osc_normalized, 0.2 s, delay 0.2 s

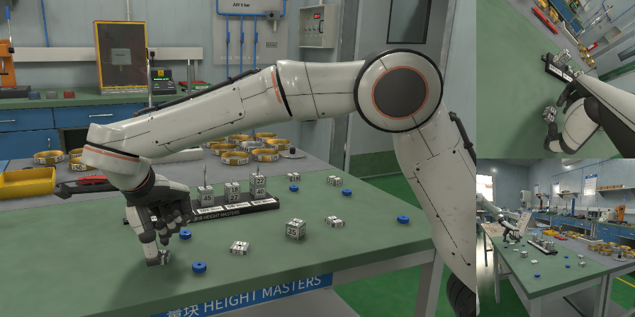R 483 400 797, -10 -19 -98, 91 -42 -1, 27, tips 23 33 155, 23 100 156, 9 62 105, -14 57 93, -30 56 85. Base. Camera -243 532 1219, 89 -36 -29, -38 -93 1

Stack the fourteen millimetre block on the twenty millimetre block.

[0.002, -0.001, -0.034, 0.000, 0.000, 0.000, 0.60, 0.000, 0.000, 0.000, 0.000, 0.000, 0.000, 0.000, 0.000, 0.000, 0.000, 0.000, 0.000, 0.000, 0.000, 0.000, 0.000, 0.000, 0.000]
